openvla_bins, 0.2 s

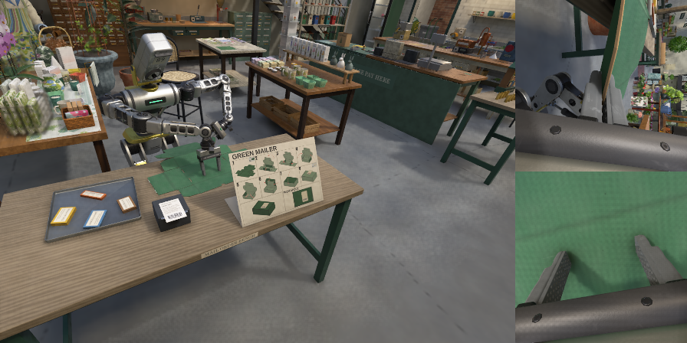R -234 -4 1376, 8 92 38, -82 28 -51, 75. L -303 -190 1660, -53 71 -46, -48 -70 -53, 2. Base. Camera 806, 7 -82 -56

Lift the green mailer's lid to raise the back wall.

128 128 128 128 128 128 174 132 114 114 149 121 142 0 128 128 128
